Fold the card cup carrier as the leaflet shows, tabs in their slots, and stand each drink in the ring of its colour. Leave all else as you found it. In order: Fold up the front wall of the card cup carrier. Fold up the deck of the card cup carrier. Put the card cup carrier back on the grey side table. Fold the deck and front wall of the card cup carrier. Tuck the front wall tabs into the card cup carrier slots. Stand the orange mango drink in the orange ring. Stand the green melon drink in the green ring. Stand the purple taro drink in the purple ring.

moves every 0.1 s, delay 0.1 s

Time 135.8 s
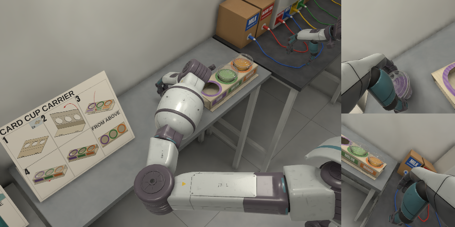C550 R647755553494600506431491572075t521510653i530606655m506605655e780714501 L509766499500600500574500433083t521492653i530386655m505392655e494725370

hold
hold
hold
L500499500
hold
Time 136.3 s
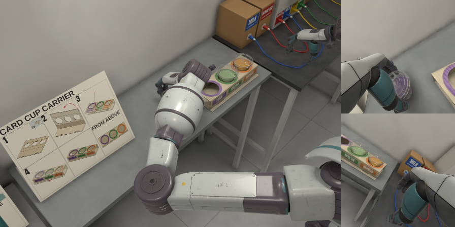C550 R647755553494600506431491572075t521510653i530606655m506605655e780714501 L509766499500600500574500433083t521492653i530387655m505392654e494725370

hold
L500486500e498491500
L500472500e497485502
L502461501e497483505
L508459503e498485510
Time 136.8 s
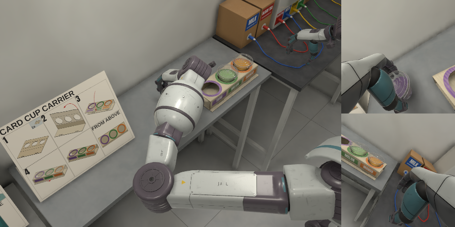C550 R647755553494600506431491572075t521510653i530606655m506605655e780714501 L508759499500600500574500433083t521492653i530387655m505392654e493720371

L524467511500502500500e502489523
L541481519500503500500e505495532
L553492524500503500500e509500541
L556498526499503500500e512503545
L556500525499504500500e514503545
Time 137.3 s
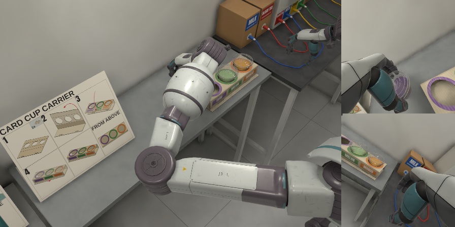C550 R647755553494600506431491572075t521510653i530606655m506605655e780714502 L530747509500600500571500430083t521492653i530387655m505392654e497718389

L552499523500504500500e515502542
L541499518e513502533
L528500512500502500500e510500524
L514500506
hold
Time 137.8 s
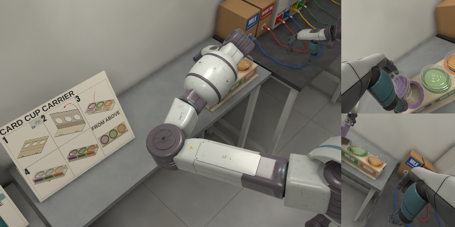C550 R647755553494600506431491572075t521510653i530606655m506605655e780714502 L549747517500600500568500427083t521492653i530387655m505392654e502718404

hold
hold
hold
hold
L501500500
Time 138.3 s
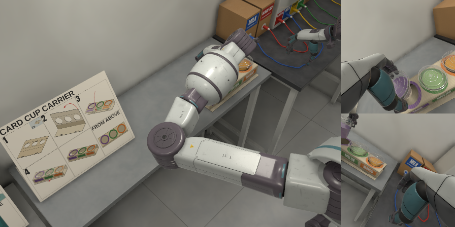C550 R647755553494600506431491572075t521510653i530606655m506605655e780714501 L549747517500600500568500427083t521492653i530387655m505392654e502718404

hold
hold
hold
L501510500
L502521499
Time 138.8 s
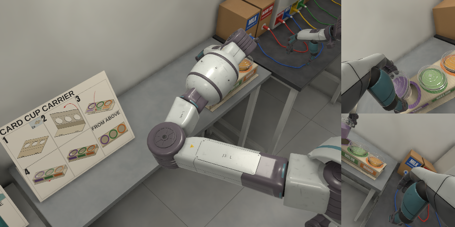C550 R647755553494600506431491572075t521510653i530606655m506605655e780714501 L549747517500600500568500427083t521492653i530387655m505392654e502719404

L501529499
L500528500
L500525500
L501519499e500507496
L500514499e500504497
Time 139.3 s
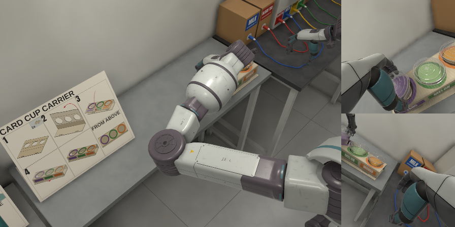C550 R647755553494600506431491572075t521510653i530606655m506605655e780714501 L549761517500600500568500427083t521492653i530387655m505392654e503726402

L500511500e500504498
hold
L500502500t499487500m501504500
hold
hold
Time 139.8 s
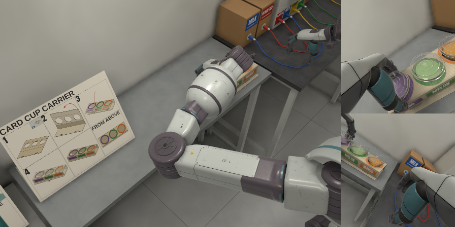C550 R647755553494600506431491572075t521510653i530606655m506605655e780714502 L550765517500600500568500427083t521492653i530387655m506392654e503728401

hold
L500500500t500493500i500504500m500503500
Lt501500500i500501500m500501500
Li500499500m500499500
Lt500501500
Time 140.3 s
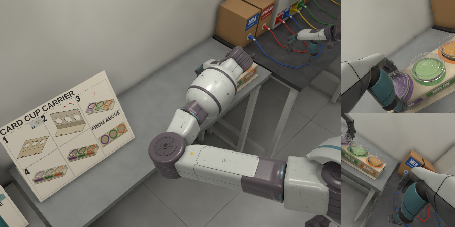C550 R647755553494600506431491572075t521510653i530606655m506605655e780714502 L549765517500600500568500427085t521494653i530386655m506392655e503728401

Li500499500m500498500
Lt500501500i500499500
Lt500505500i500495500m500494500
Lt500511500i500490500m500489500
Lt500513500m500487500
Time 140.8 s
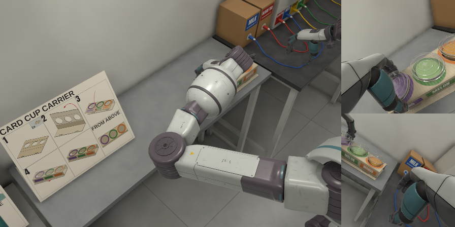C550 R647755553494600506431491572075t521510653i530606655m506605655e780714501 L550765517500600500568500427098t521500653i530379655m505385655e503728401

Lt501512499i500494500m500488500
Lt501509499i500495499m500490500
hold
hold
hold
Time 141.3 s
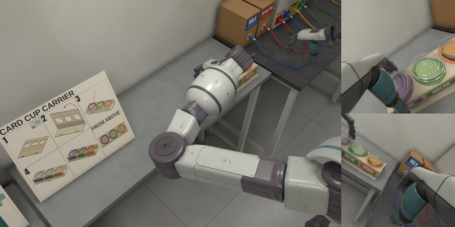C550 R647755553494600506431491572075t521510653i530606655m506605655e780714502 L550765517500600500568500427119t522514652i530371654m505370655e503728401

hold
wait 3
L500494500
L500483500
L501474499
L501469497e498484503
